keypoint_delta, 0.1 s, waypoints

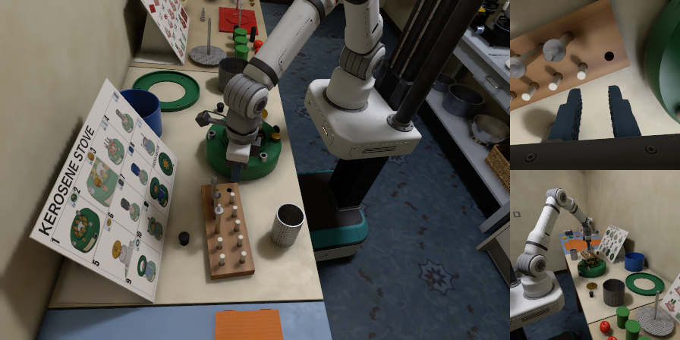R 31 595 533, 0 100 0, 10 0 99, 26. Base. Camera 722, 9 73 67, 99 -13 0

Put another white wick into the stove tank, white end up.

R496526484500499500498500500
